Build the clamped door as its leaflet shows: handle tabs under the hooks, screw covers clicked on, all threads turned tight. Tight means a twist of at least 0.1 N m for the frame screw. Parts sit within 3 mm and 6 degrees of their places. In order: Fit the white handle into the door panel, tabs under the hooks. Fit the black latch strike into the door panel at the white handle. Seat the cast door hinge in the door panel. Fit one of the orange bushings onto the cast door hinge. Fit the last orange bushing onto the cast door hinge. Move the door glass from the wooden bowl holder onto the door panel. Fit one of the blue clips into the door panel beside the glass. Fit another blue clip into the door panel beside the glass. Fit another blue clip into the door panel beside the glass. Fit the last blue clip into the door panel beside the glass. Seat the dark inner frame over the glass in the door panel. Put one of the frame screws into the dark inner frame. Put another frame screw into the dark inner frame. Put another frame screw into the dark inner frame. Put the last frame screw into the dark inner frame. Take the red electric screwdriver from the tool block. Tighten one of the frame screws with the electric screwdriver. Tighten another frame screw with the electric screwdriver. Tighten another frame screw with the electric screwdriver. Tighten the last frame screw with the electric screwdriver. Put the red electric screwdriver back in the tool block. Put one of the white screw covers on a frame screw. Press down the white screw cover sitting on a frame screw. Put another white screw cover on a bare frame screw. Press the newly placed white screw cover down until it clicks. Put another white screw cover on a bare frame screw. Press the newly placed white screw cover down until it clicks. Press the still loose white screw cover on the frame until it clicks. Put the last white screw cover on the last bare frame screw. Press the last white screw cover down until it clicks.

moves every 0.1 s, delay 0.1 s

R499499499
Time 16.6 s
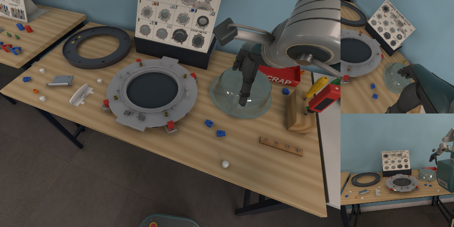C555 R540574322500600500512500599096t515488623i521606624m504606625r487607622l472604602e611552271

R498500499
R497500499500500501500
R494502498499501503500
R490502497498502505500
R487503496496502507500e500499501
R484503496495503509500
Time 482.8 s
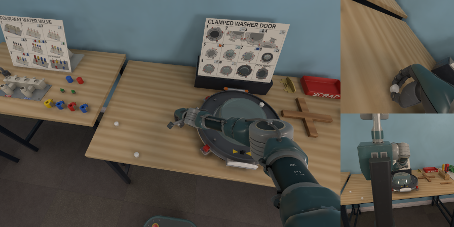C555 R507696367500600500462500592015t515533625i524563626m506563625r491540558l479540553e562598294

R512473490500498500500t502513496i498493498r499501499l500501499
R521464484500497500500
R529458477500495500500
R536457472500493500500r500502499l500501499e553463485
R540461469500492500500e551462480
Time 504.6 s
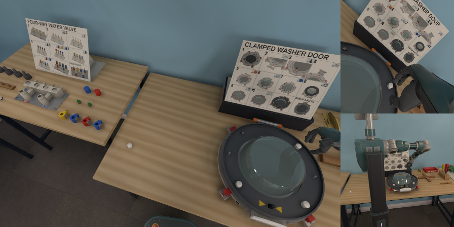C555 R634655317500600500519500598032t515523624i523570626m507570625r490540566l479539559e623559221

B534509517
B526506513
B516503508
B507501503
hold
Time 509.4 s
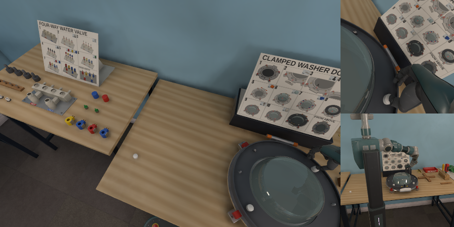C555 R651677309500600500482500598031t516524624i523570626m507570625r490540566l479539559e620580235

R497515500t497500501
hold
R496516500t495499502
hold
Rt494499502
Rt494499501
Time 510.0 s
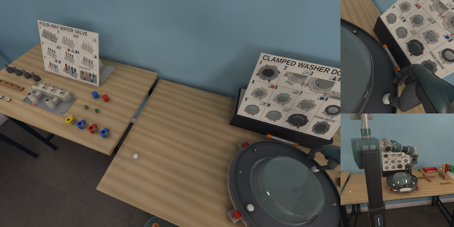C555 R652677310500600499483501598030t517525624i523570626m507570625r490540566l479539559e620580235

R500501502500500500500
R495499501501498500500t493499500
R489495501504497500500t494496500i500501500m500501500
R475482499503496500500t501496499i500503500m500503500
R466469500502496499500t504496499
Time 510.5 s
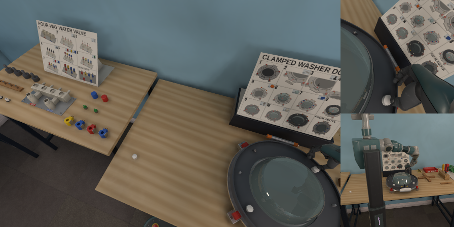C555 R648676308499600499481501598032t510523625i523570626m507570625r490540566l479539559e618577232

R456462501501495499500t504498499
R448463502501494500500t503499500
R443470503500494501500
R439479504500494501500
R435489505499493500500
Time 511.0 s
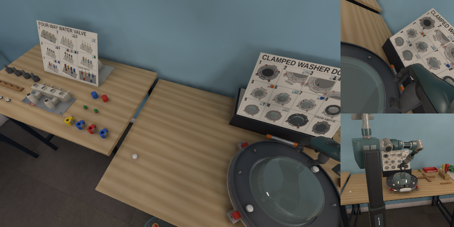C555 R626660310500600501472499596038t515520624i523573626m507573625r490540566l479539559e622560223

R433495505499493500500
R432498505500493500500
R431500505500493500500
R430501505500492500500
R430501505500492500500
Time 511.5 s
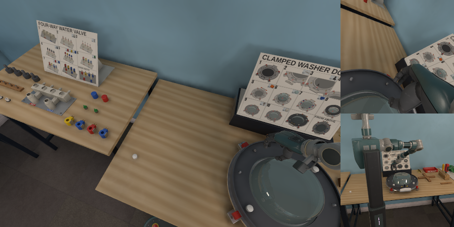C555 R592656313500600501459499591038t515520625i523573626m507573625r490540566l479539559e622562225

R431501504500493500500
R431501505500493500500
R432504505500492500500
R432508505500492500500
R433513504500493500500
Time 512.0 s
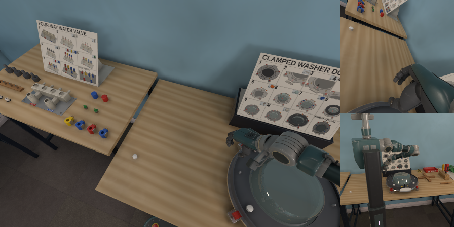C555 R556657315499600501447499585038t515520625i523573626m507573625r490540566l479539559e619579235

R434517504500493500500
R435520504501492500500e469542529
R435521504501492500500e465539529
R435521504500493500500e461537528
R434521504500493500500e457535527
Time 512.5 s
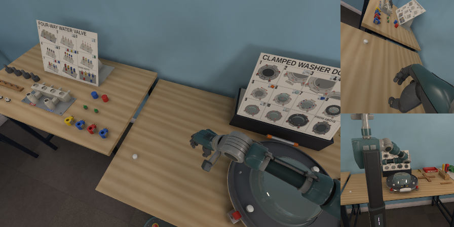C555 R523666317499600501436499577038t515520625i523573626m507573625r490540566l479539559e604602250

R434521504500493500500e455531526
R435521504501493500500
R436522504501493500500
R435522503500492500500
R435521504500492500500
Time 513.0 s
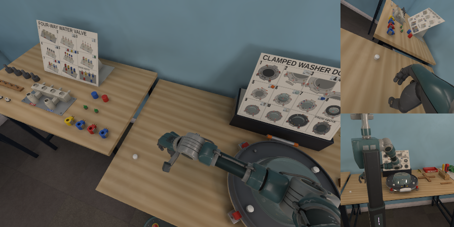C555 R489677319499600501427499568038t515520625i523573626m507573625r490540566l479539559e579618263

R436520504501493500500
R442518504501494500500
R451515503501495500500e456502515
R465511502501496500500
R478507501
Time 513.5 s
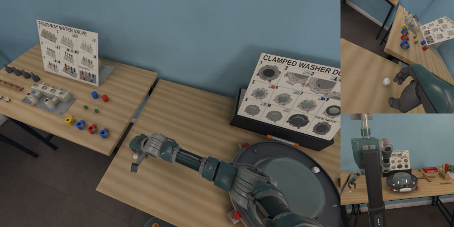C555 R459687321500600501419499558038t515520625i523573626m507573625r490540566l479539559e552623272

R490503500500499501500
R497501499
hold
R500500499
hold
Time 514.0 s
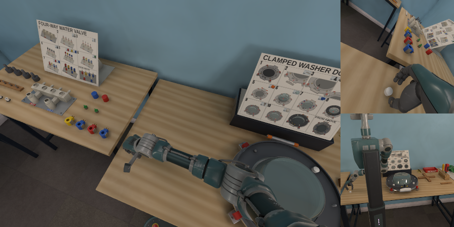C555 R453689322499600501417499556038t515520625i523573626m507573625r490540566l479539559e547623273

hold
hold
R500501499
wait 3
R499504499500500499500
R498509498500501499500
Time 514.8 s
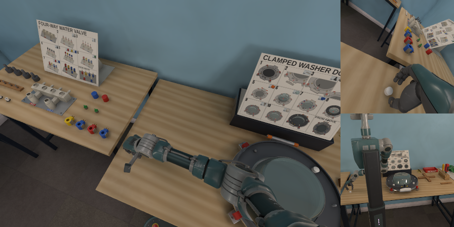C555 R453689322499600501418499557038t515520625i523573626m507573625r490540566l479539559e547623273

R498514498499501499500
R499515498t500504500i500496500m500497500
R499512499t500506500i500493500m500495500
R499509499m500495500
Rt500505500i500493500m500495500
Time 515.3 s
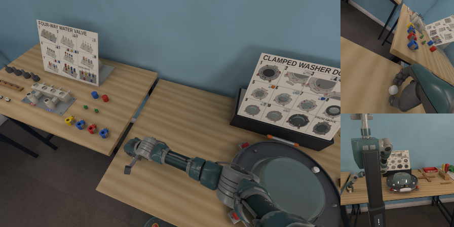C555 R452696321500600500418500557030t515524625i523568626m507570625r490540566l479539559e544624272

Rt500505500i500493500m500495500
Rt500505500i500493500m500495500
Rt500505500i500493500m500495500
Rt500500499i500498499m500495500
Rm500495500
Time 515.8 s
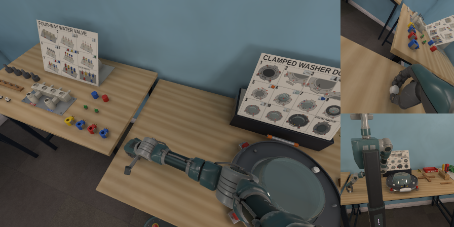C555 R452696321500600500418500557018t515529625i524561627m507562625r490540566l479539559e543624272

Rm500494500
Rt500503499i500497499m500499499
Rt500509498i499495499m499498498r500500499l500500499
Rt501512498i499494499m499498498r500500497l500500497
Rl501500497
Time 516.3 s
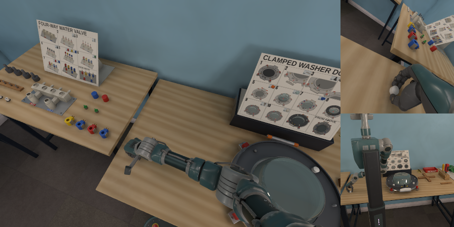C555 R452696321500600500418500557016t515528624i524559625m506560625r490540566l479539559e543624272

Rm500496498r500500497
Ri499494498r500500497l501501498
Ri499493498l500500498
Rr500500497l500500498
R500496499t501510498r500500497l500500498
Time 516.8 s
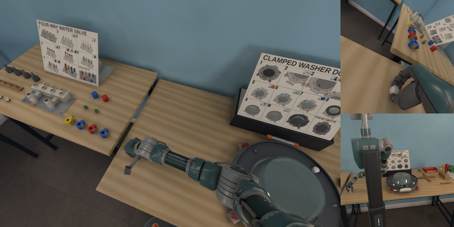C555 R452696321500600500418500557015t515529624i524559626m506560625r490540561l479540555e543624272

R501492499l500501498
R508486500500499500500t501511497m500496499r500501497l500501498
R518481500500498500500t501512497l500501498
R533477500500496500500
R546477500500495500500i498492497m500495498r499501499l500501499
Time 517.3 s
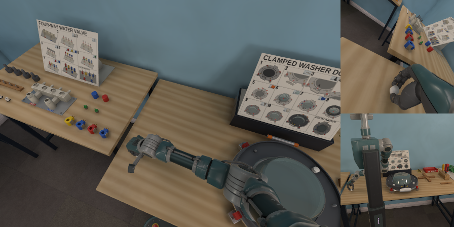C555 R458690322500600500417500556015t515529624i524559626m506560625r491541557l479541552e549623273

R557477501499494500500t502513497r499501499e557479503
R562478500499494501500e560473502
R564478500499493501500r500501499
R564479500499493500500
R563479501499493500500
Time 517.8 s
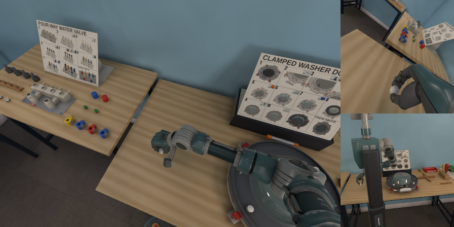C555 R488678322499600500411499546015t515529625i524559626m507560625r490542556l478542551e577612273

R563479501499493500500
R564481501499493501500
R564484500499493501500
R564489500499492501500
R565494501499492500500
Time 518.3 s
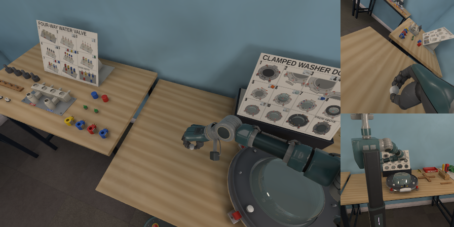C555 R522669323499600500406499535015t515529625i524559626m507560625r490543556l478542551e601595266

R566499501499493500500
R566502501499493500500
R566504500499492501500
R565504501499492501500e507493491
R565504500499493500500
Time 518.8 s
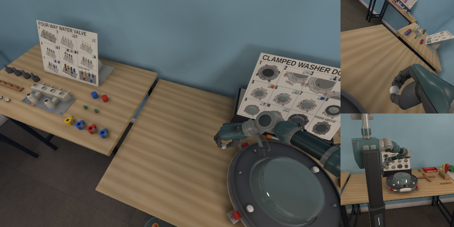C555 R557670325498600498402498522015t515529625i524559626m507560625r490543556l478542551e610588256

R565503501500493500500
R559503500500493500500
R550502500500494500500
R535501500500496499500
R521500500500497499500
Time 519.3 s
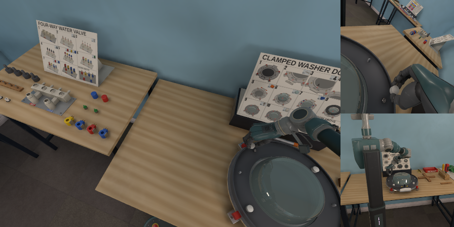C555 R588672326498600498401498511015t515529625i524559626m507560625r490543556l478542551e610587255

R509500499
hold
hold
hold
R498503497
R498507494
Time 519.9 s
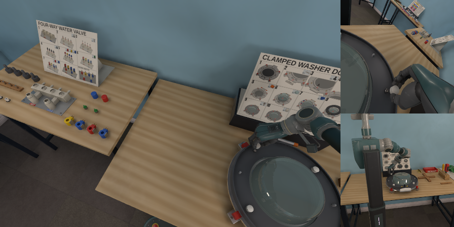C555 R592673326498600498400499509015t515529625i524559626m507560625r490543556l478542551e610587256

R498511492501500499500
R499511493
R499509496e498502502
R498507498
hold
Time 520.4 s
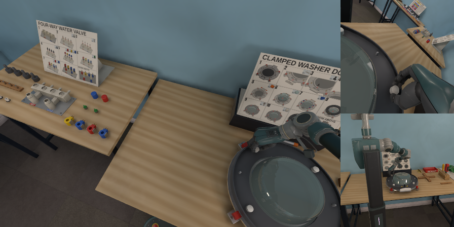C555 R592678323499600499400499509015t515529625i524559626m507560625r490543556l478542551e609589256

R499501499t502510498i499493498m500497499
Rt501503499i500498499m500499499
R499499499t500499500i500501500m500501500
R499498499t500499500i500501500m500501500
R499497499t500498500i499502500m500502500
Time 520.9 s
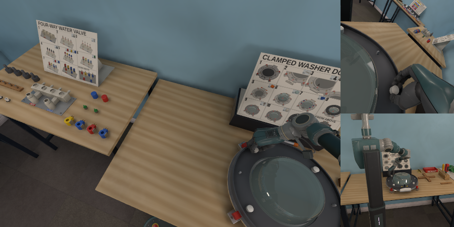C555 R592679323499600499400499509017t515528625i524560626m507561625r490543556l478542551e609589256

R499493499t500498500i500502500m500503500
R497490499t500495500i500507500m500507500r500499501l500499501
R491489501t500495500i500509500m500508500r500497503l500500503
R486490502501500499500t500498500r500498506l500499503
R484493503l501498506
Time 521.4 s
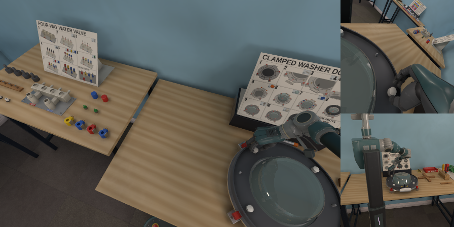C555 R590676324499600499400499509028t514523625i524566626m507567625r490541557l478541552e610587255

R486496501r500500503
R491498500r500500502l500500503
Rr500500502l500500502
Rr500500502
Rr500500502
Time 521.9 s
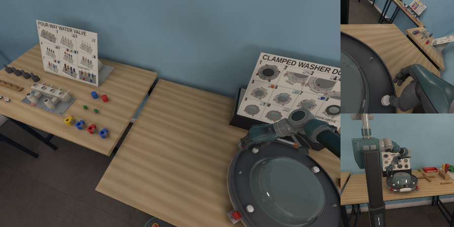C555 R585674325500600500400500509032t515523625i524570626m507570625r490540564l478539559e611587254

R499500499r500500502l500500501
R499502499
R499504498
R499505498
R499504498
R499502499
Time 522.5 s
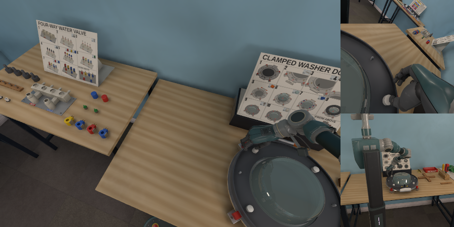C555 R586675324500600500400500509032t515523625i524570626m507570625r490540566l478539559e610587255

hold
Rt501501500
hold
R499502499
R499506499t500500499
R499510498
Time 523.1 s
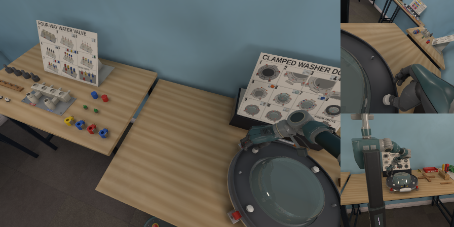C555 R586676325500600500400500509031t515524625i524570626m507570625r490540566l478539560e610588255

R498513498
R498514498
Rt499500501
R498514497
Rt498500502
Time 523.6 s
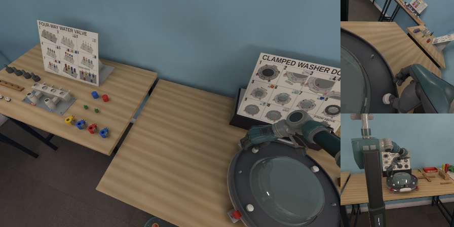C555 R587677326502600500400502509031t517524623i524570626m507570625r490540566l478539560e610589257

Rt497500502
hold
Rt496499502
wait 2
R498498497t495499501
R495493493t495496501i500502500m500502500
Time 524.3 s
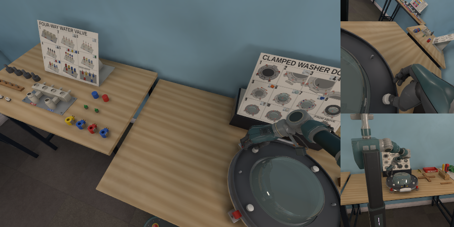C555 R587676325502600499400502509031t514524625i524570626m507570625r490540566l478539560e611588256

R489481488500499503500t498491500i500507500m500508500
R483468480t502487499i500513500m500513500
R477457473t503484499i500516500m500517500
R474454469t503487499i500514499m500513500
R472454468
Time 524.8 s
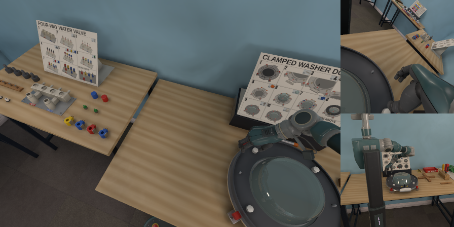C555 R579662316500600500400500508061t514509625i524585626m507585625r490540566l478539560e616581246

R472455469500501500500
R474459471i500501500
R478464475t500499500
R484474482
R489484489
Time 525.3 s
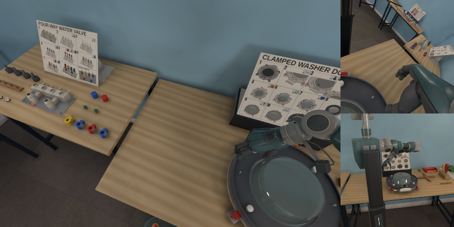C555 R567641302500600500400500509072t515503624i524591625m507590625r490540566l478539560e622567233

R494493494
hold
hold
hold
R499500499500500499500
hold
